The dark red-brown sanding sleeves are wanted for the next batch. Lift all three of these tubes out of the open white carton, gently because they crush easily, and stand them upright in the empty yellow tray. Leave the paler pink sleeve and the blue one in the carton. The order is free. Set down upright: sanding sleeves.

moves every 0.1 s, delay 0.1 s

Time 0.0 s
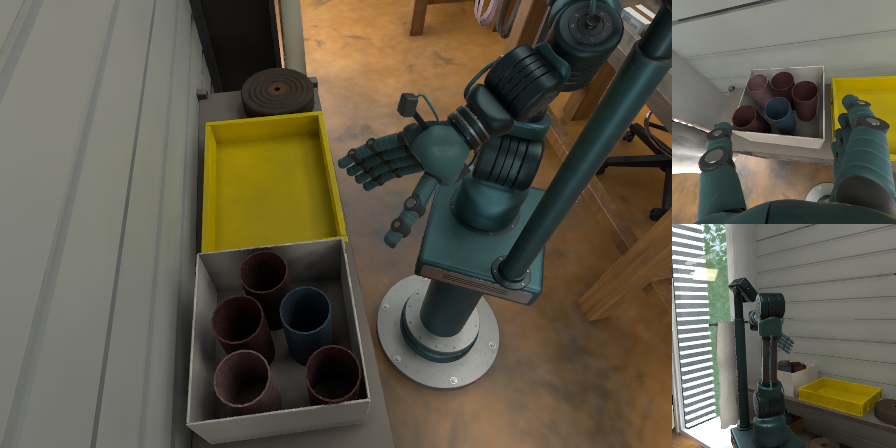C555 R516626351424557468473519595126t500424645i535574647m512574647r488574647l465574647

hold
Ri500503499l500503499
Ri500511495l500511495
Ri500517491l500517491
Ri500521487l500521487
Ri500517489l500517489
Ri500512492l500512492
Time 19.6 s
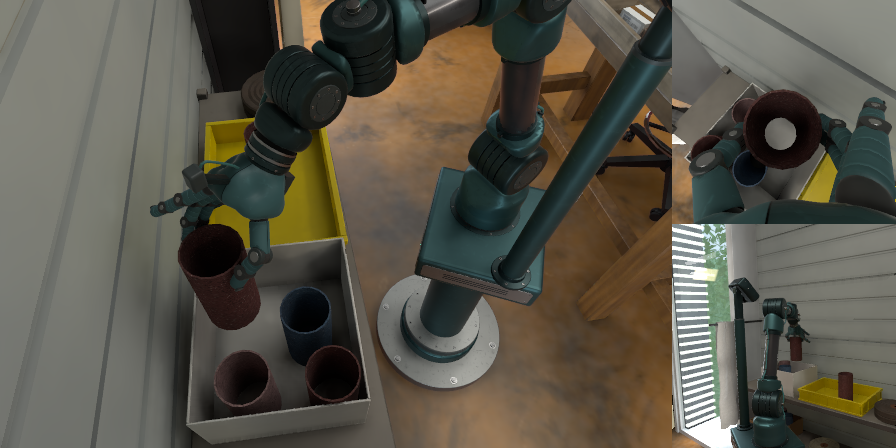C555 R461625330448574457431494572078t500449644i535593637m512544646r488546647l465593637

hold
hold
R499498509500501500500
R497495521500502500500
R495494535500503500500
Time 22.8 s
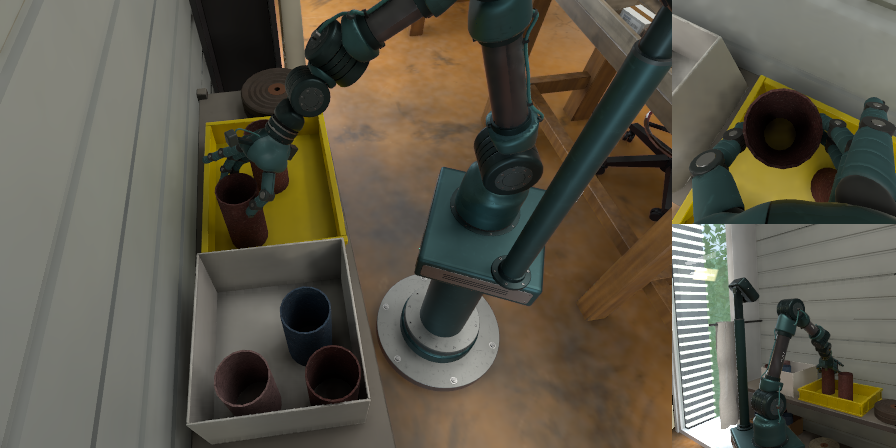C555 R453673396442574467444493583079t500448645i535592638m512546647r488546647l465592638

Rt500479499i500485507m500523498r500520499l500485507
Rt500487499
Rm500508498r500507498
Rt500497499r500505499
Rt500496498
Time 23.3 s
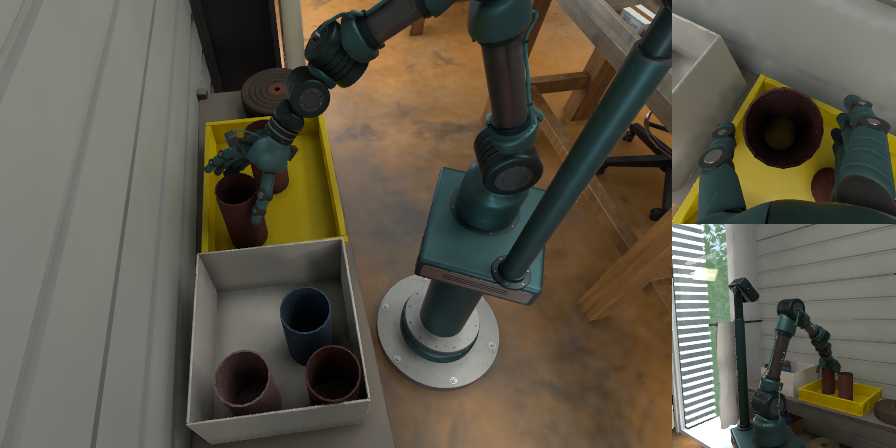C555 R453674396442574467444493583126t500427646i535574646m512573647r488571647l465574646

R500495500t500500498i500496500m500496500r500496500l500496500
R500486500t500504499i500493500m500492500r500491500l500493500
R500473499t500508499i500490500m500490500r500489500l500490500
R501461498500499500500t500510500i500490500m500490500r500489500l500490500
R505459490500494500500t500509500i500490500m500490500r500489500l500490500
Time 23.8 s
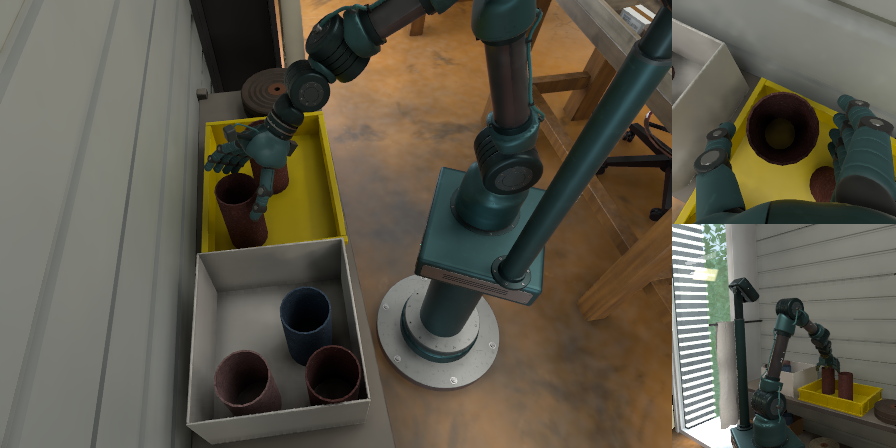C555 R453667396442574467444493583114t500432645i535565647m512565647r488563647l465565647

R511466478500487500500t500508500i500489500m500489500r500490500l500489500
R516479468500482500500t500507500i500496500m500496500r500496500l500496500
R519488464500479500500t500507499i500496500m500496500r500496500l500496500
R518495464500479499500t500507499i500496500m500497500l500496500
R518499463500479499500t500498500i500498500m500498500r500498500l500498500
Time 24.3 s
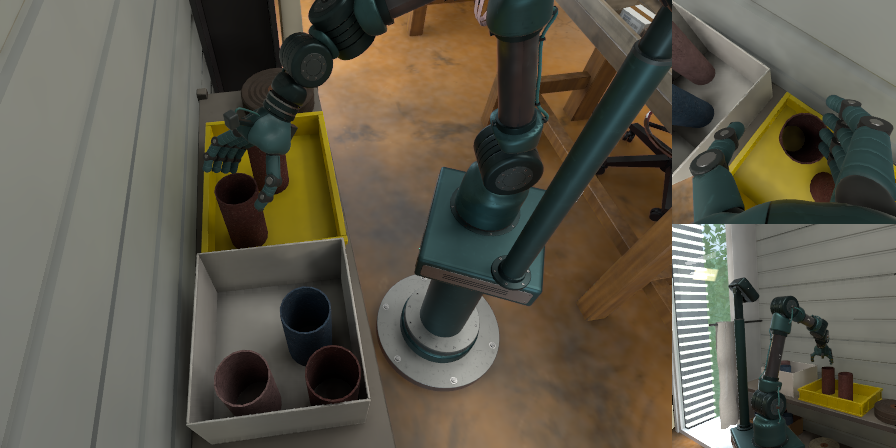C555 R459655385450574456428493569095t500441645i535555647m512555647r488554647l465555647

R518499463499479499500t500497500
R518499463499479500500t500500499i500498500m500498500l500498500
R518501464500479500500t500503500i500501500m500501500r500501500l500501500
R518501463500479500500t500505500i500499500m500499500r500499500l500499500
R518500464500479499500t500502500i500499500l500499500
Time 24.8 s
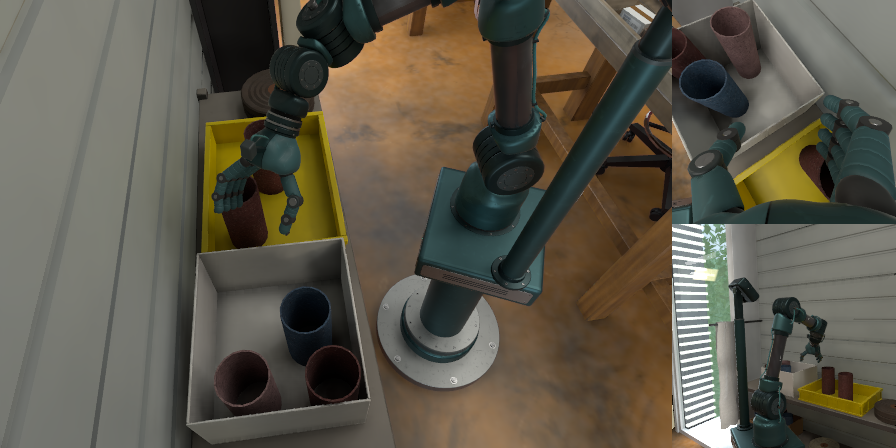C555 R468654366469575441409493540092t500442645i535552647m512552647r488552647l465552647

R518501463500479499500t500502500i500500499m500500499r500500499l500500499
R518501462500478500500t500504500i500499500m500499500r500499500l500499500
R518501462500479500500t500501500
R518501463500479500500t500502500i500499500m500499500l500499500
R518501463500479499500
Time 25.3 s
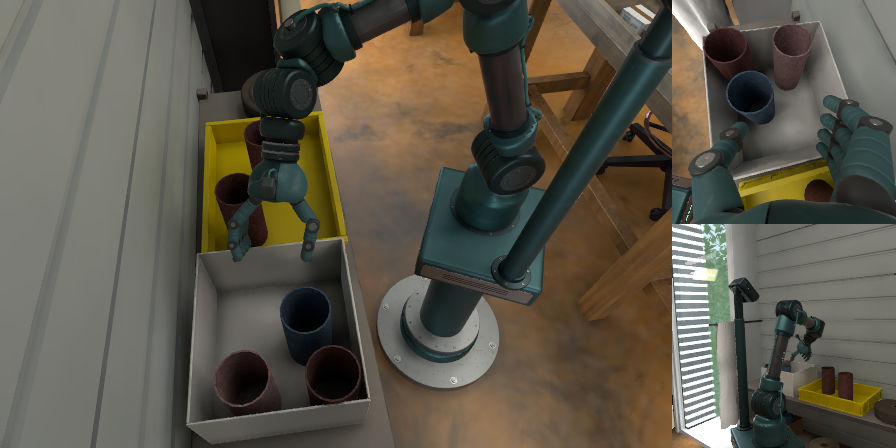C555 R476655348491575435400493505087t500446645i535552647m512552647r488551647l465552647

R518502463500479499500
R518502463499479500500
R518502462499479500500
R517503462500479500500
R518503462500480500500
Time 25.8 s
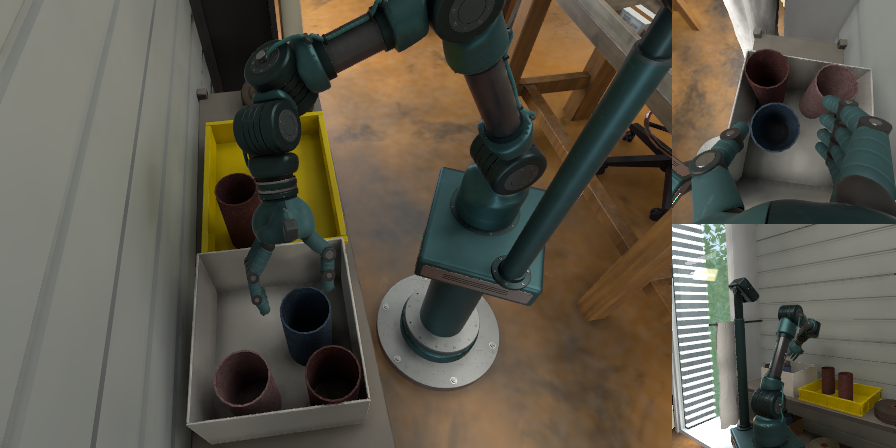C555 R486655327517575436406493467086t500446645i535551646m512551646r488551647l465551646

R518504461500479500500
R518505463500480499500
R516507465500481499500r500501500
R514507472500485500500
R510508478499488500500
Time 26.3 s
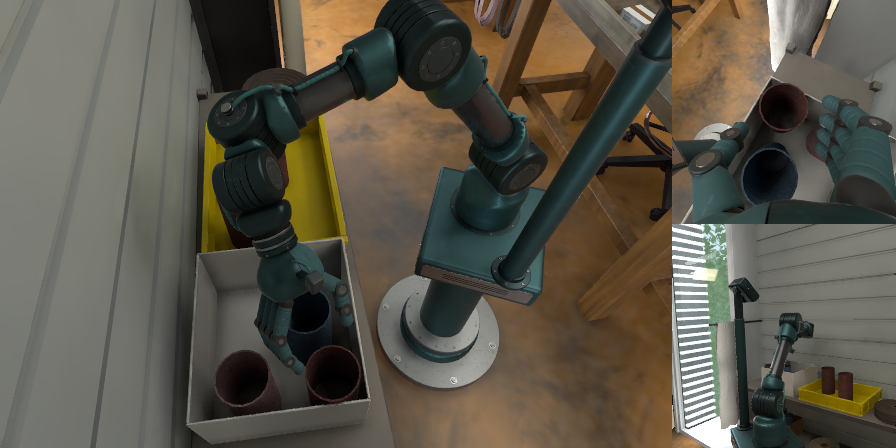C555 R494657311535576445420494440086t500446645i535551646m512551646r488551647l465551646

R506506487499493500500
hold
R501500499
hold
R500500500
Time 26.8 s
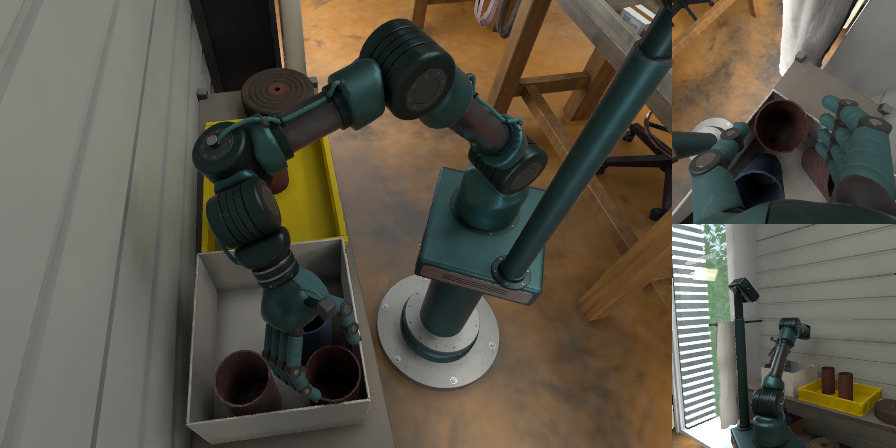C555 R497660305541576449427493432087t500446645i535551646m512551646r488551647l465551646

hold
R500503500501499500500
R500508501
R500516501501499500500
R500521501
R500523500
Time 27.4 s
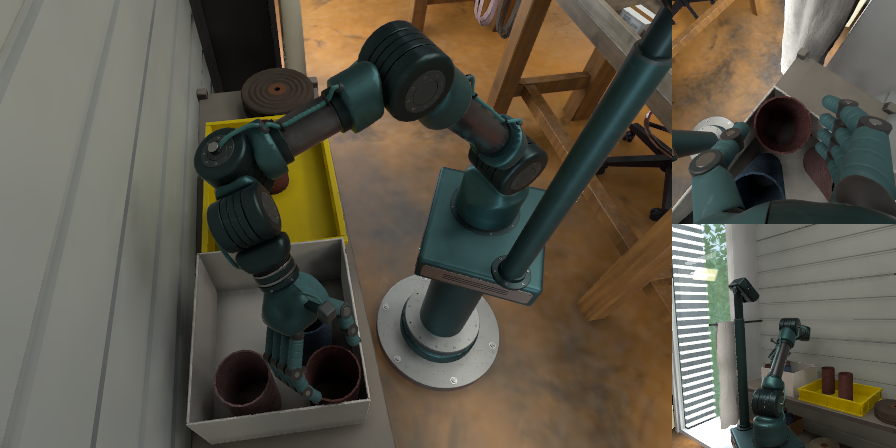C555 R497665305541576450428494431087t500446645i535551646m512551646r488551647l465551646

R500522500
R500518500
R500513500
R500507500500500501500
hold
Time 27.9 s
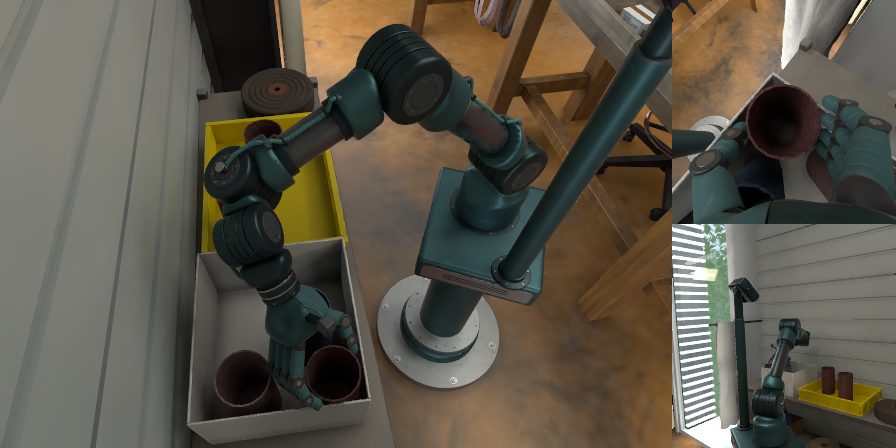C555 R497673305542576450428494431086t500447645i535551646m512551646r488551647l465551646

hold
Rt500499499
hold
Rt500503500i500496500m500496500r500497500l500496500
Rt500505500i500495500m500495500r500495500l500495500
Ri500495500m500495500l500495500
Ri500495500m500495500r500495500l500495500
Ri500495500m500495500r500495500l500495500
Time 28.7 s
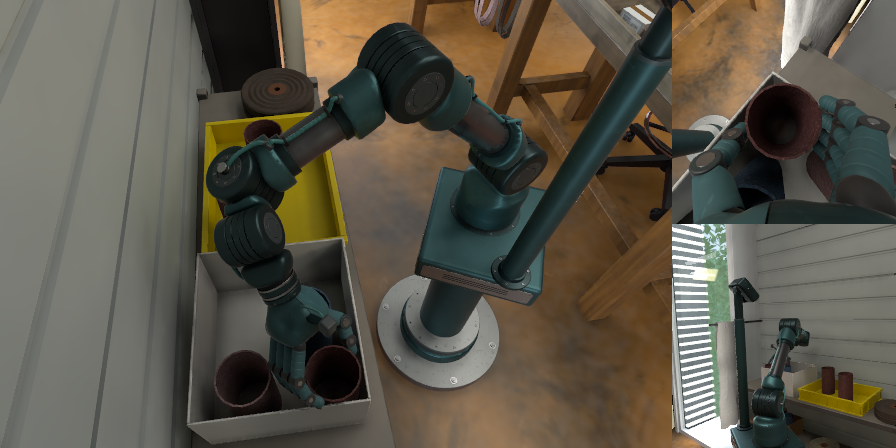C555 R497673305541576450428493431079t500450644i535546646m512547646r488547647l465546646

Rt500498500i500495500m500499500r500495500l500495500
Ri500495500r500495500l500495500
Ri500495500m500501500r500501500l500495500
Ri500499500r500501500l500495500
Ri500501500l500495500
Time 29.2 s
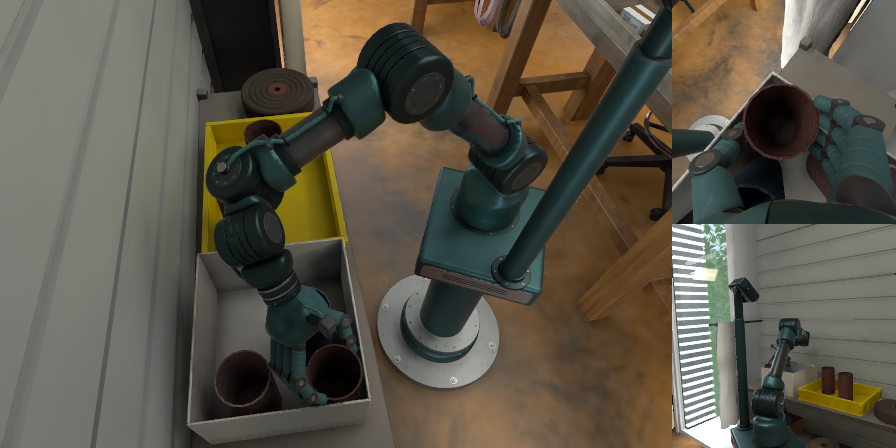C555 R497673305541576450428494431079t500448644i535541646m512546646r488544647l465539646

Rl500495500
Rl500495500
Rl500495500
Rl500495500
Rl500495500
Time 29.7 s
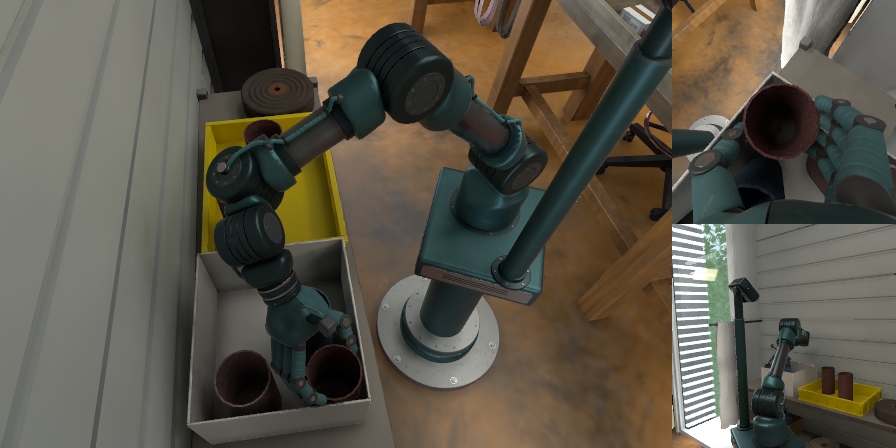C555 R497673305541576450428493431079t500448644i535542646m512546646r488544647l465533646

Rl500495500
Rl500495500
Rl500495500
Rl500495500
Rt500503500l500501500
Rt500507500i500498500m500498500r500499500l500500499
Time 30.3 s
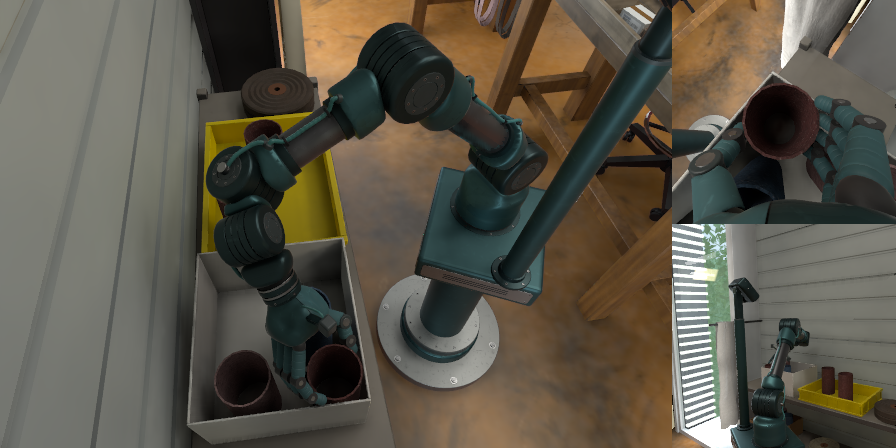C555 R497673305541576450428493431079t500448644i535542646m512546646r488544647l465526647

Rt500508500
Rr500498500l500498500
Rt500505500i500497500l500497500
hold
Rm500498500
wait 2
R500494500
R500487500
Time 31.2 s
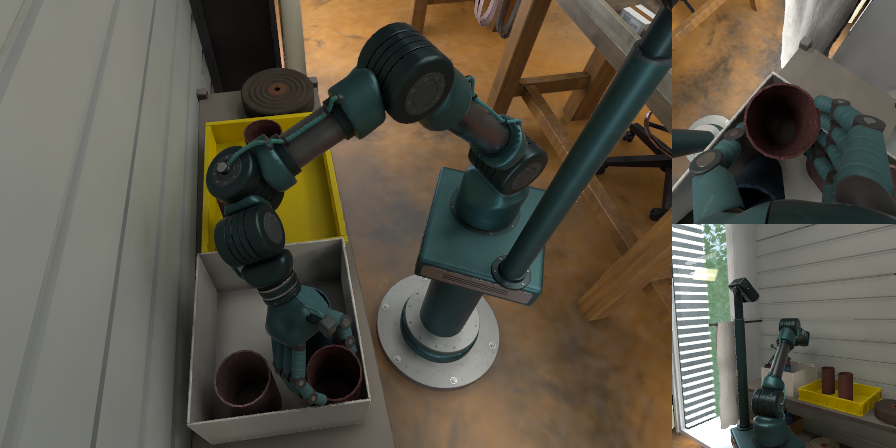C555 R497673305541576450428493431076t500450644i535542646m512545646r488544647l465527647

R499476501
R497468503
R496458505500503500500
R497453505500507499500
R500451504500513500500
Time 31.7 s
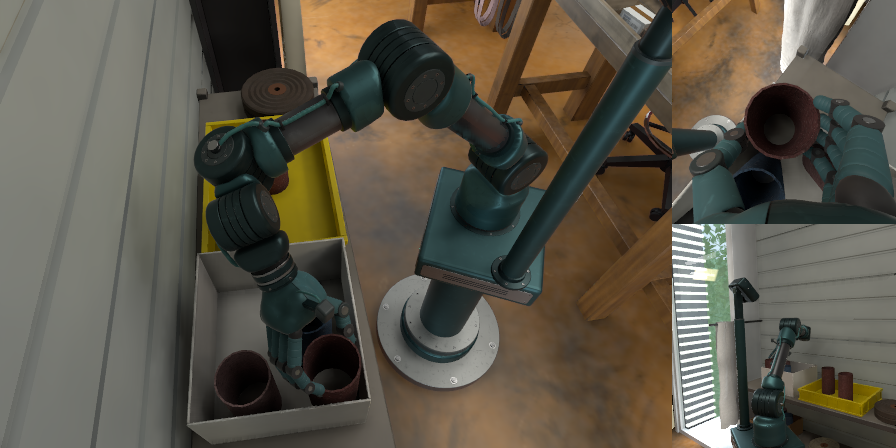C555 R496658307539577449426493433076t500450644i535541646m512545646r488544647l465527647

R501456503500517500500
R503459502500520500500
R502461502500520499500
R503460502499518500500
R502459504499516500500
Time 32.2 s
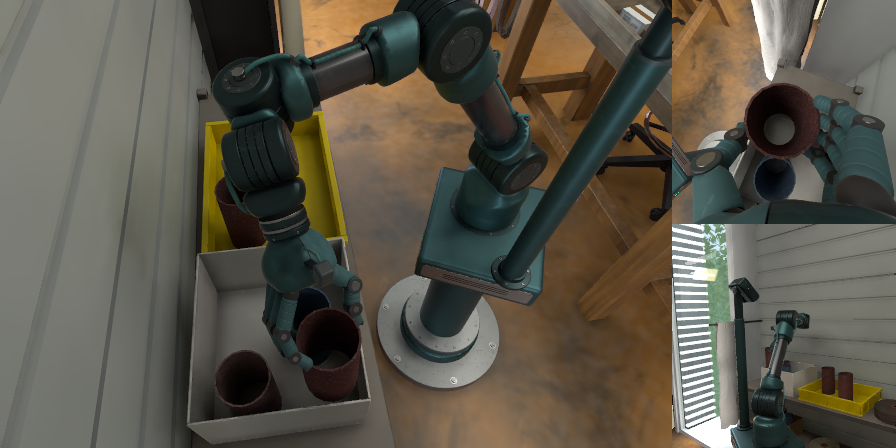C555 R496639308525577441411494454076t500450644i535541646m512545646r488544647l465527647

R501465509500512500500
R499475513500508500500
R499487511
hold
hold
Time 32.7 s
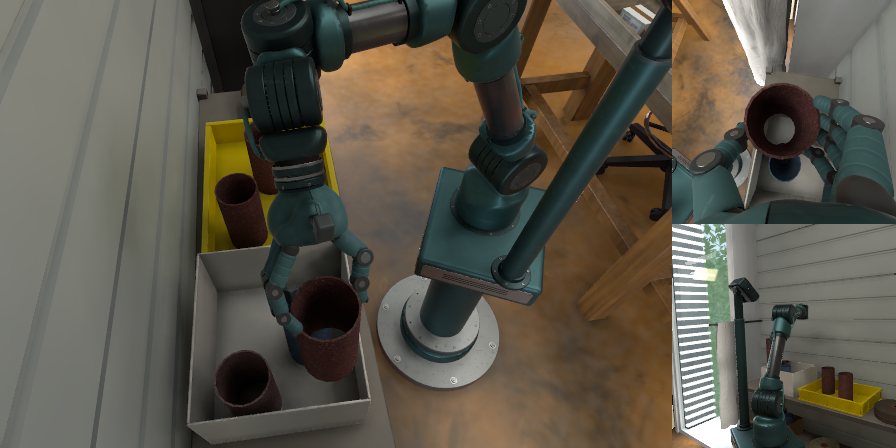C555 R496625312514576437404494471076t500450644i535541646m512545646r488544647l465527647

hold
R498497509500503500500
R497495520500506500500
R495494535500510500500
R494497545500513500500
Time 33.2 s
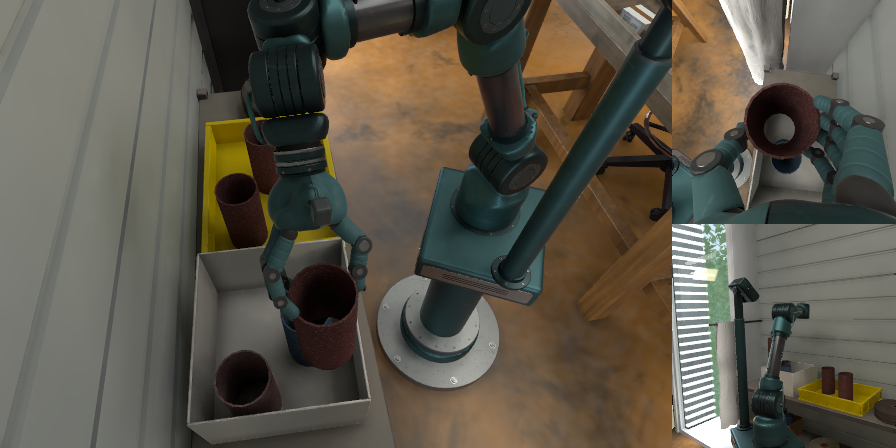C555 R496624317511576436403494476076t500450644i535541646m512545646r488544647l465527647

R492498553500516500500
R492499556501517500500
R492500558501517500500
R492500558501517501500
R492502558501517501500
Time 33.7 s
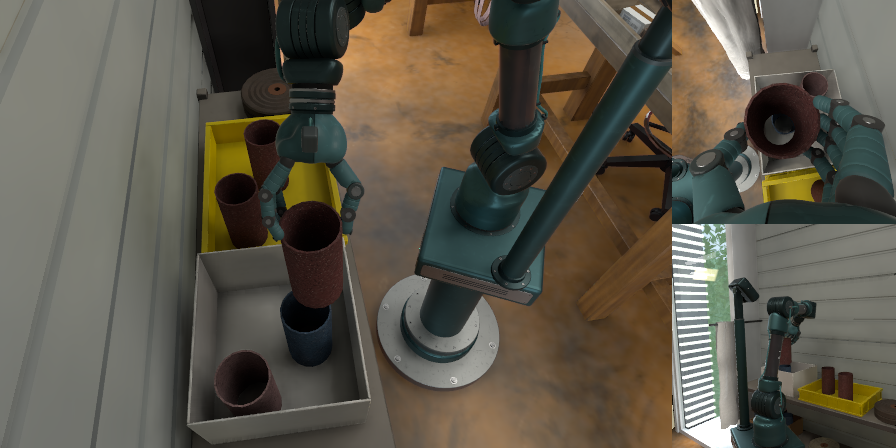C555 R491623346492576436400494506076t500450644i535541646m512545646r488544647l465527647

R492503557501517500500
R492506557500517500500
R491509557500517500500
R492514555501517500500
R492519554501517500500
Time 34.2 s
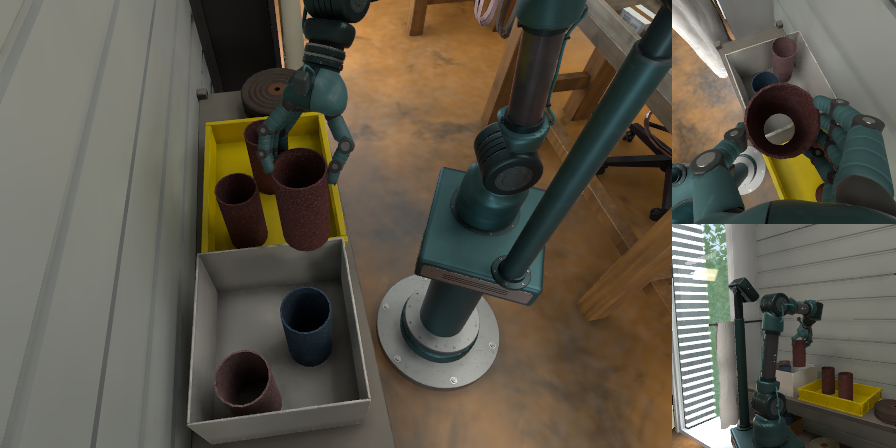C555 R487627374474576440406494534076t500450644i535541646m512545646r488544647l465527647

R493525550501516500500
R492532547501515500500
R493539541501513500500
R495544535501511500500
R496551527501508500500
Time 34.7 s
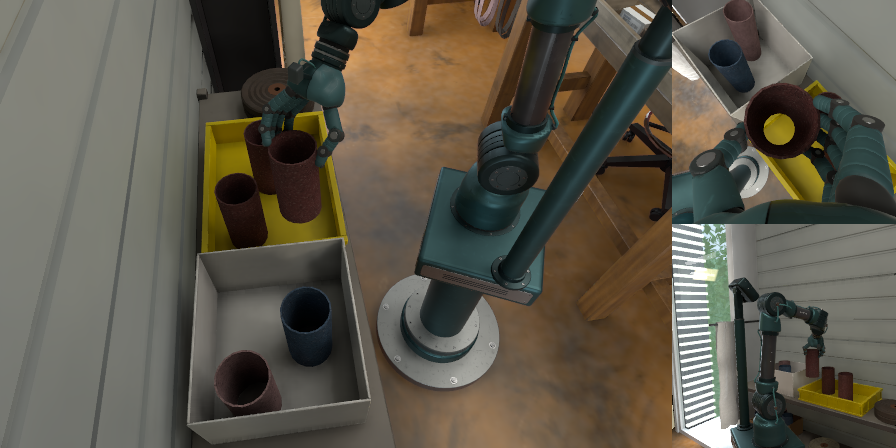C555 R484641394461576448416494553076t500450644i535541646m512545646r488544647l465527647

R497554520501506500500
R498554511
R499550506500502500500
R500541502
R501529501
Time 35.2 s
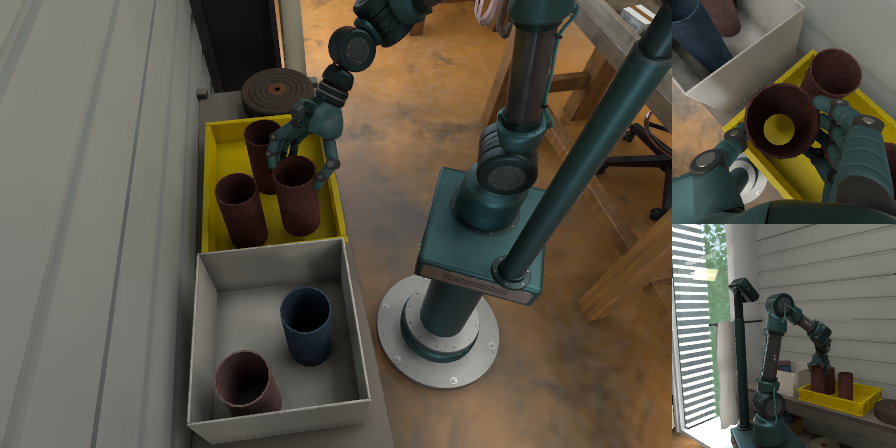C555 R483667401458576451420494559076t500450644i535541646m512545646r488544647l465527647

R501518500
R500512500
hold
R500502500
hold
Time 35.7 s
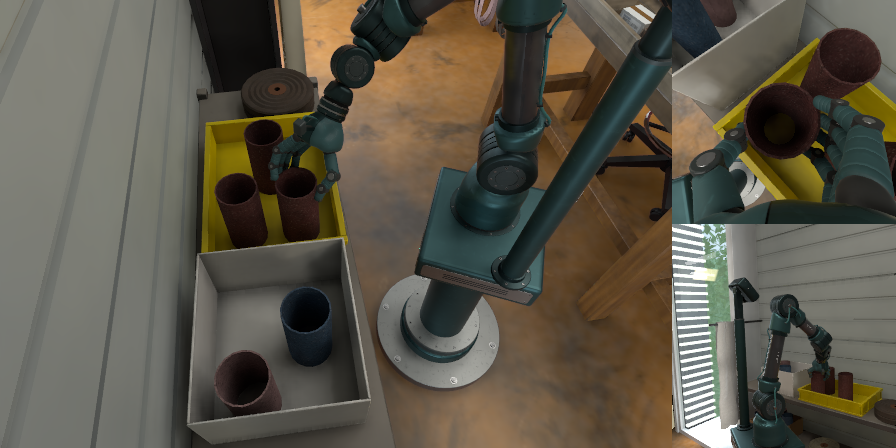C555 R484673402457576451420493559076t500450644i535541646m512545646r488544647l465527647

hold
R500502500t500502500i500499500m500499500r500499500l500498500
R500503500t500501500i500500501m500500501r500500501l500499500
Rt500499500i500501500m500501500r500501500l500501500
Ri500501500m500501500
Rt500499500i500501500m500502500r500502500l500502500
Rt500499500i500501500m500502500r500502500l500502500
Rt500495500i500505500m500505500r500505500l500506500
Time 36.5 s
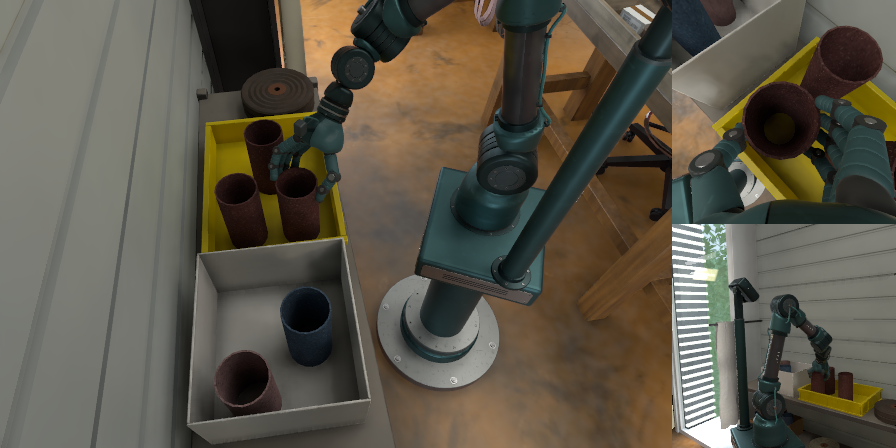C555 R484673402457576451420493559079t500449644i535543646m512546647r488545647l465528647

Rt500490500i500511500m500508500r500508500l500512500
Rt500488500i500514500m500510500r500511500l500518500
Rt500489500i500512500m500511500r500512500l500522500
Rt500490500i500510500m500512500r500512500l500521500
Rt500489500i500510500m500512499r500511499l500520499
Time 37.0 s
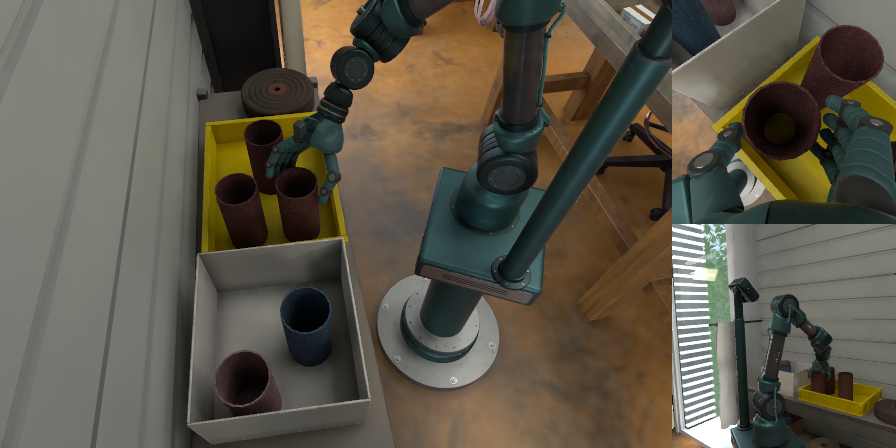C555 R484674402458576451420494559099t500439644i535557647m512557647r488556647l465545647

Rt500491501i500509500m500511500r500510500l500517500
Ri500507500m500506500l500510500
Rt500495500m500501500r500502500l500506500
Rt500499500i500499500m500496500r500497500l500499500
R500495500t500498500i500501500m500499500r500501500l500502500
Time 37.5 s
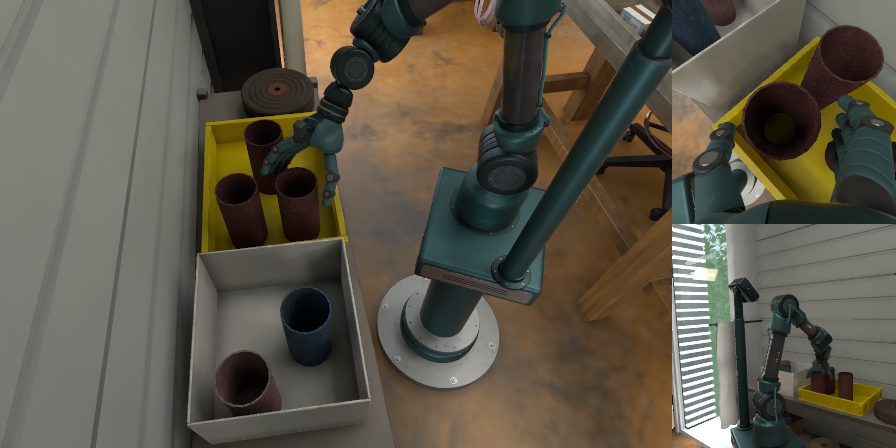C555 R484674402458576451420494559123t500428645i535569647m512570647r488569647l465569647

R500487500t500496500i500505500m500505500r500505500l500505500
R500475500r500506500
R500465500
R505457501i500501500r500501500l500501500
R513452503
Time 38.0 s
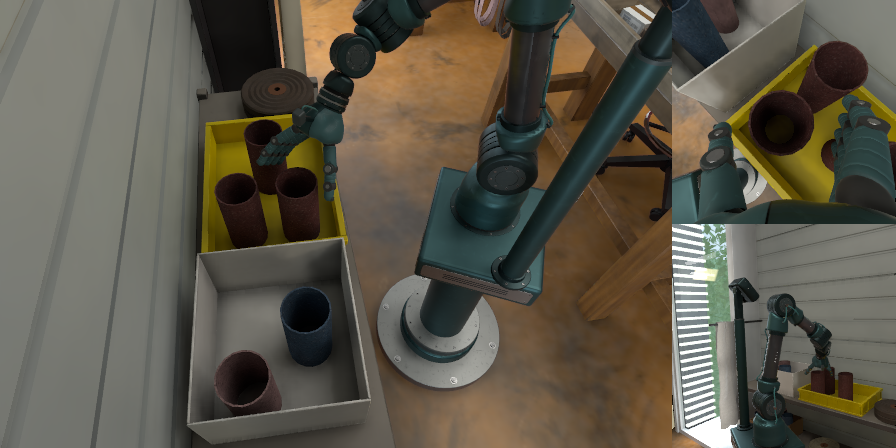C555 R484665402458576451420494559126t500424645i535574647m512574647r488574647l465574647

R522456504
R529463505
R529474506
R526481505
R516489503
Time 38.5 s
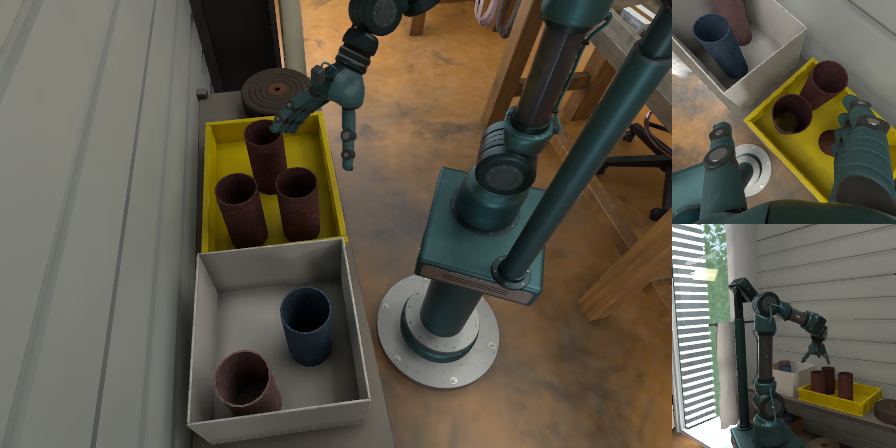C555 R495645404457576451420493560126t500424645i535574647m512574647r488574647l465574647

R508495501
hold
hold
hold
hold
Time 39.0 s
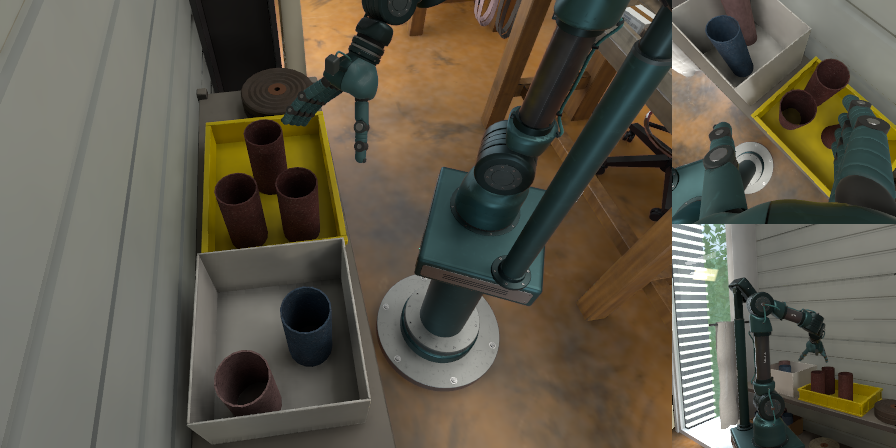C555 R498643404458576451420494559126t500424645i535574647m512574647r488574647l465574647

hold
hold
hold
hold
hold
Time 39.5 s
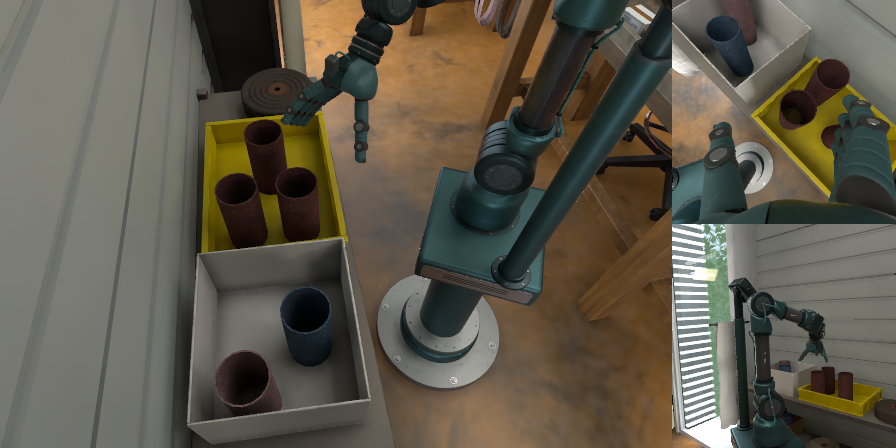C555 R498643404458576451420494559126t500424645i535574647m512574647r488574647l465574647

done
